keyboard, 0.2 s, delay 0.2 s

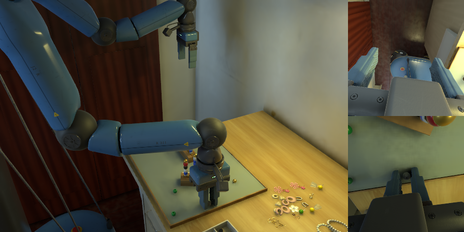R 75 671 665, 0 100 0, 91 0 42, 20. L 37 498 1265, 0 100 0, 37 0 -93, 94. Base. Camera 695, -1 51 86, 100 3 0

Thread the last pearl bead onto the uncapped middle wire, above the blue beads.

R> e1 x12
